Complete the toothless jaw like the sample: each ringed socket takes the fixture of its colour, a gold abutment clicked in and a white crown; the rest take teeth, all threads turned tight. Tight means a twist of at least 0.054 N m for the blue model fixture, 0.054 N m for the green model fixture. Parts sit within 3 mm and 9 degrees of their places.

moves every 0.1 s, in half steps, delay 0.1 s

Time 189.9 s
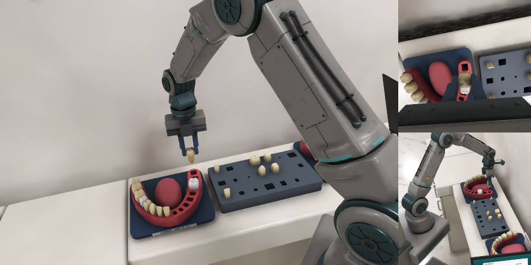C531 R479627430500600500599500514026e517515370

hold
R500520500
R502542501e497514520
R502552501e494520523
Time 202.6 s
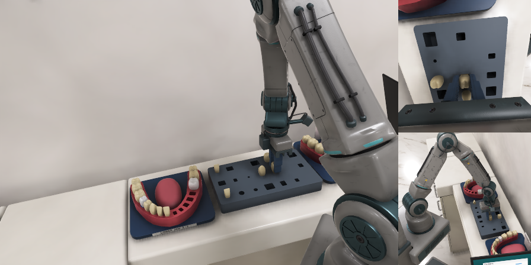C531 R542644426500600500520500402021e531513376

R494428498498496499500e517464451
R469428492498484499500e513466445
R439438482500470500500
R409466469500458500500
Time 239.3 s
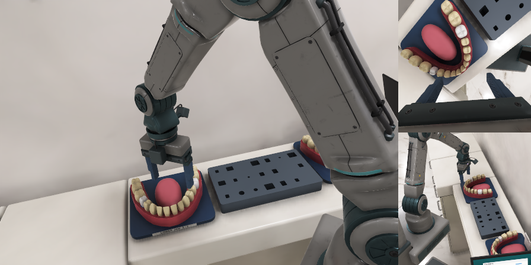C531 R470618392500600500594500466090e519504343

R518454517501410498500
R517460515500414500500
R515466512500418500500
R514472510500426500500
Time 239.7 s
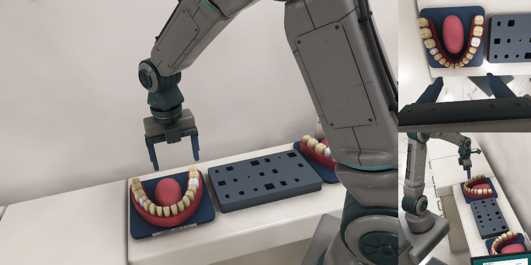C531 R474608395500600500594500533090e528500344

R508480508500438500500
R505486505500454500500
R503494503500476500500
hold
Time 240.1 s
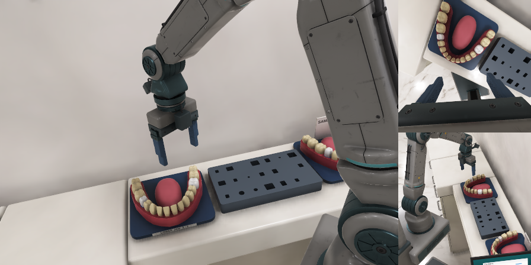C531 R476603397500600500569501573090e532499344

hold
hold
hold
hold
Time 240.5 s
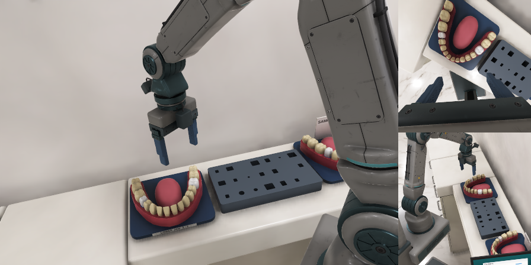C531 R477603397500600499566501575090e532499344

hold
hold
hold
hold
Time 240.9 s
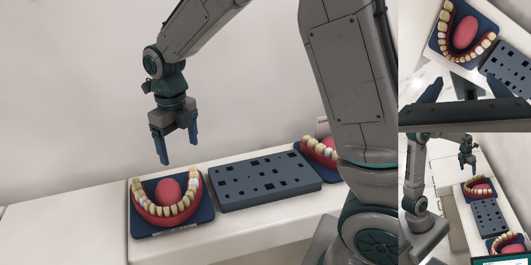C531 R477603397500600499567501575090e532499344

hold
hold
hold
hold
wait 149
done
